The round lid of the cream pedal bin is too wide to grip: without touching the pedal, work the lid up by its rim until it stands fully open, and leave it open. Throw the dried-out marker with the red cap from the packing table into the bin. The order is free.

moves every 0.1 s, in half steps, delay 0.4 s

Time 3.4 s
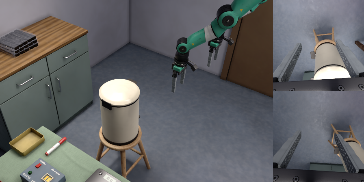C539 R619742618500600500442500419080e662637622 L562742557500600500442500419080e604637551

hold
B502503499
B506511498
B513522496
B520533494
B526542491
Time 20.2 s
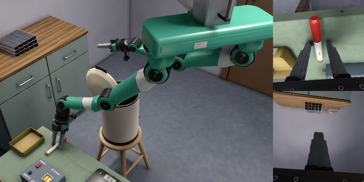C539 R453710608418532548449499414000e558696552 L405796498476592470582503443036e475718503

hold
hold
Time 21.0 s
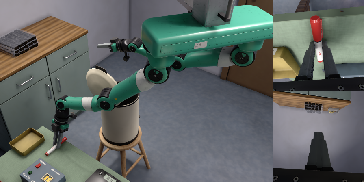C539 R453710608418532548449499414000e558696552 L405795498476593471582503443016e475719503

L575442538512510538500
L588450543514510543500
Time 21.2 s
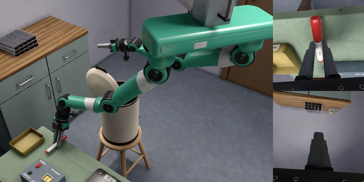C539 R453710608418532548449499414000e558696552 L406790499472592473581508442016e482725502

L599458549516512544500
L604464552515512546500
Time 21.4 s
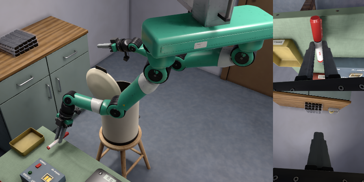C539 R453710608418532548449499414000e558696552 L410784501463590475579516441016e491731501

L606468553515512546500
L608472553515512546500
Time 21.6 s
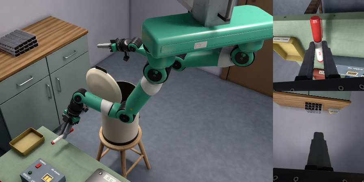C539 R453710608418532548449499414000e558696552 L417780505452586480574527439016e503737499

L610476554516512547500
L613478556517512545500
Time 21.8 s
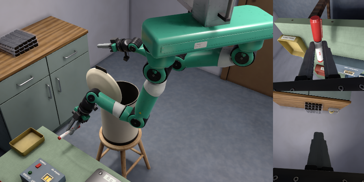C539 R453710608418532548449499414000e558696552 L426776509441579486568539438016e517740495

L612482555516514544500
L610484554516514544500
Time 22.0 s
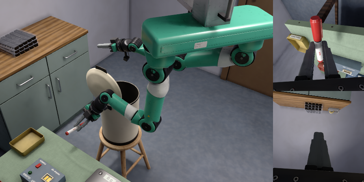C539 R453710608418532548449499414000e558696552 L435774513430571490560550438016e529741489

L607486552514514543500
L606486553516512544500
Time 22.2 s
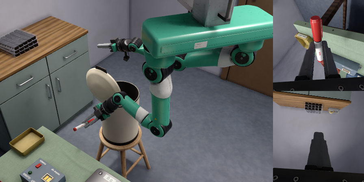C539 R453710608418532548449499414000e558696552 L445772518421562496551561439016e538740480

L607484554516512544500
L613484556517512545500
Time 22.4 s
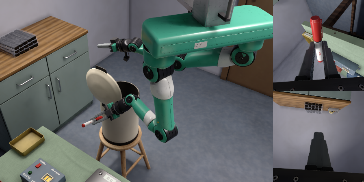C539 R453710608418532548449499414000e558696552 L454771522414552501541569440016e539737471

L601486549514512539500
L568490531511508525500
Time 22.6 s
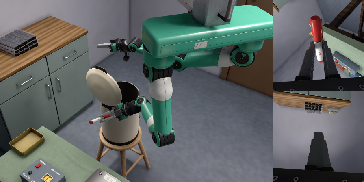C539 R453710607418532548449499414000e558696552 L463770526409540506529575441016e532736465

hold
hold
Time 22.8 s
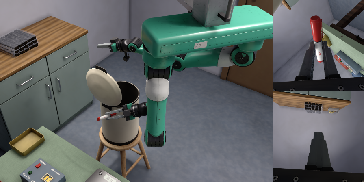C539 R453710607418532548449499414000e558696552 L472768531405528511517581444016e523737467

hold
hold
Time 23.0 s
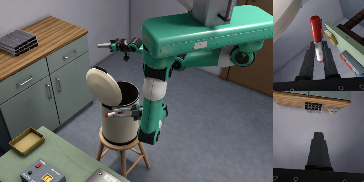C539 R453710608418532548449499414000e558696552 L480767534403518515507584447016e520738473

hold
R523500544500508500540 L544520517503498488500
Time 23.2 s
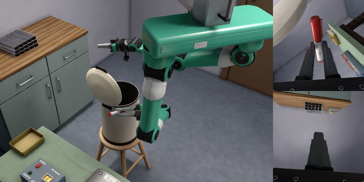C539 R453710607418532548449499414000e558696552 L481767534403517515506585447016e520739473

R547500586500514500540 L583536536504494474500
R571500624500522500540 L610542565505492461500
R579500629500522500540 L605532586504490454500
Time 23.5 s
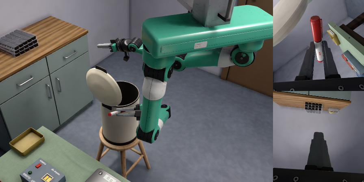C539 R453710608418532548449499414000e558696552 L481767534403517515506585447016e520739473

R581500625500524500540 L580518604506492450500
R583500622500522500540 L557504620507492449500
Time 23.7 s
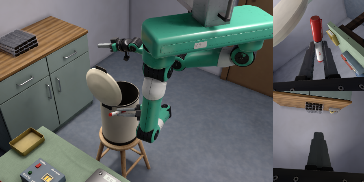C539 R455710613420532551446499416005e559696554 L486770536403521515511585448016e520740477

R589500620500524500532 L530496634508492451500
R594500616500524500500 L506492639508492451500
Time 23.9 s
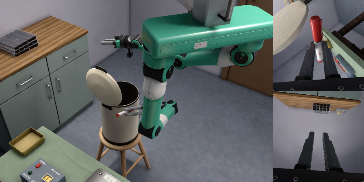C539 R462710624424532556441499419033e562696558 L496773543406533512523583450016e524741486

R597500611500524500500 L484498637507492453500
R601500609500522500500 L465506633510494452500
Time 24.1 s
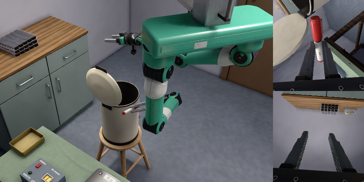C539 R469710634427532561436499423062e564696562 L501774552412547510537580452016e529741494

R603500605501522498500 L449526625510494452500
R602500598500522500500 L435544613510494452500
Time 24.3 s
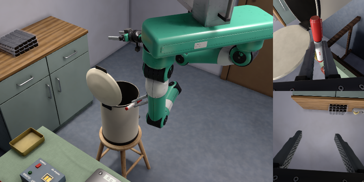C539 R477710644432532565431499428080e567696566 L503773564419559509549574455016e532740503

R572500566500516500500 L430570591508494456500
R540500535 L426590570507494457500
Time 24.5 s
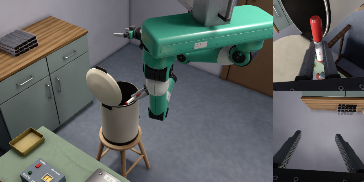C539 R485710654436532570426499433080e570696570 L501773576428569508560568458016e533737513

L430610544506494462500
L433620527507494465500
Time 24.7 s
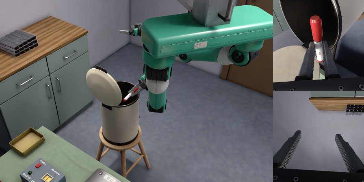C539 R494710662441532574422499437080e573696573 L496776586438578509570560461016e530734522

L444620511506496471500
L456608499504496477518
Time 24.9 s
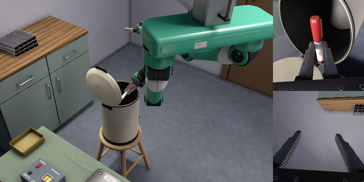C539 R499710667443532576420499440080e575696575 L489783593448585509578551463016e525731528

L474574494502498485500
hold
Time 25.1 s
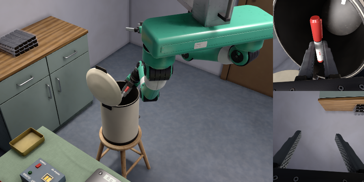C539 R499710667443532576420499440080e575696575 L483793596457590509584543466016e520728532

L499514497
hold
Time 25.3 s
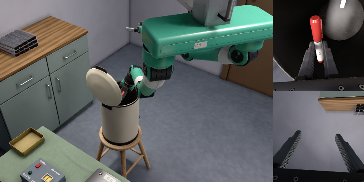C539 R499710667443532576420499440080e575696575 L479802597464593510587537467016e516725536

hold
hold
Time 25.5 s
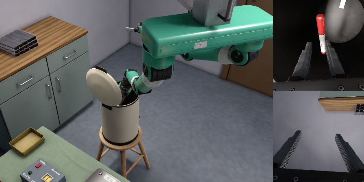C539 R499710667443532576420499440080e575696575 L477807596467594510588534468034e514723538

hold
hold
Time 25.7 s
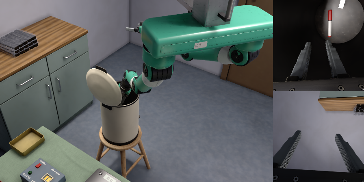C539 R499710667443532576420499440080e575696575 L477807596468594510588534468034e513723538

L498458503501500503540
L499416506501500503540
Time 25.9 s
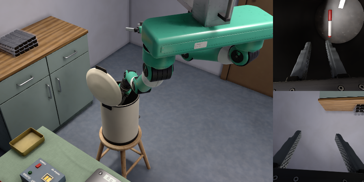C539 R499710667443532576420499440080e575696575 L477807596467594510588534468034e513723538

L499380509500500504540
L501374510498498503540
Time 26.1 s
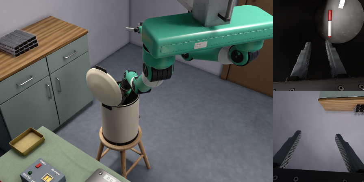C539 R499710667443532576420499440080e575696575 L477807596467594510588534468034e514723538

L500372512
L499372513496498502500
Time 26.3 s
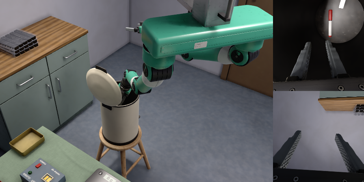C539 R499710667443532576420499440080e575696575 L477802597466594511588535468041e514725535

L497370512495500504500
L498378511
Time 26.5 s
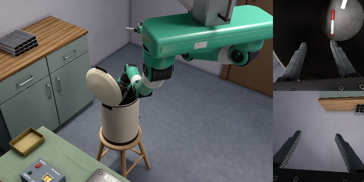C539 R499710667443532576420499440080e575696575 L477791597466593511588536468069e515726534

L499412509498498503500
hold
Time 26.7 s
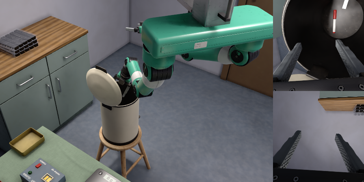C539 R499710667443532576420499440080e575696575 L477780599465593510588536468080e515725535

L500488500
hold
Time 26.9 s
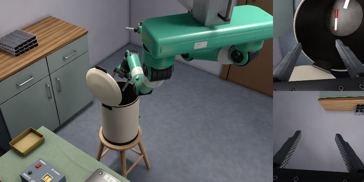C539 R499710667443532576420499440080e575696575 L477770600464593509587537468080e515723538

hold
hold
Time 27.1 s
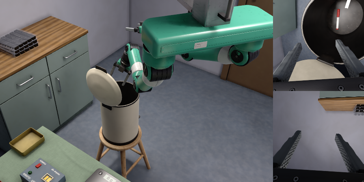C539 R499710667443532576420499440080e575696575 L477764600463593509587538468080e515722539

hold
hold
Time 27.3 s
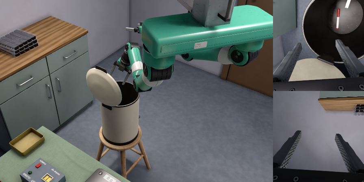C539 R499710667443532576420499440080e575696575 L477764600463593508587538468080e515722540

hold
hold
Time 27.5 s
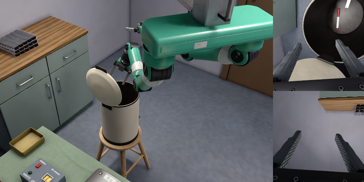C539 R499710667443532576420499440080e575696575 L477764600463593508587538468080e515722540

hold
hold
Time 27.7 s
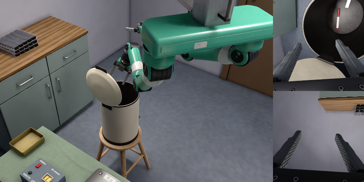C539 R499710667443532576420499440080e575696575 L477764600463593508587538468080e515722540

hold
hold
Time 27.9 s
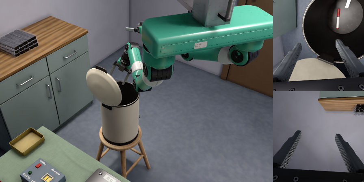C539 R499710667443532576420499440080e575696575 L477764600463593508587538468080e515722540

done
